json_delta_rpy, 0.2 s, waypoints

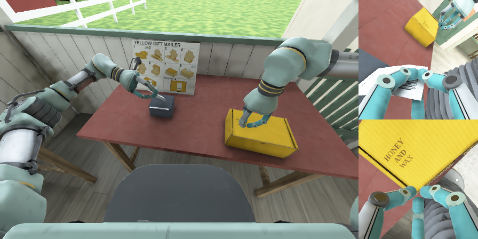R 401 -254 148, 0 0 -100, -100 0 0, 8, tips 0 -12 147, 11 6 147, -11 6 147. L 549 114 180, -22 -89 -39, -40 -28 87, 0, tips 0 6 146, 6 -4 147, -7 -5 146. Base. Head 0 49. Camera 102 7 511, 66 0 -75, 0 -100 1

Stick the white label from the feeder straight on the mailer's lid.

{"right": {"thumb": {"thumb_x": 0.0, "thumb_y": 0.6, "thumb_z": 0.2}, "index": {"index_x": 0.1, "index_y": 0.0, "index_z": 0.1}, "middle": {"middle_x": -0.3, "middle_y": 0.1, "middle_z": 0.1}}, "left": {"position": {"x": 5.9, "y": -0.7, "z": 35.4}, "rotation": {"roll": 1.4, "pitch": 7.6, "yaw": 0.1}, "thumb": {"thumb_x": 0.0, "thumb_y": -8.6, "thumb_z": -4.7}, "index": {"index_x": -12.4, "index_y": 7.5, "index_z": -7.9}, "middle": {"middle_x": 10.5, "middle_y": 6.7, "middle_z": -6.9}}, "base": {"forward": 0.0, "left": 0.2, "turn_left": 0.0}, "head": {"pan": 0.0, "tilt": -0.1}}
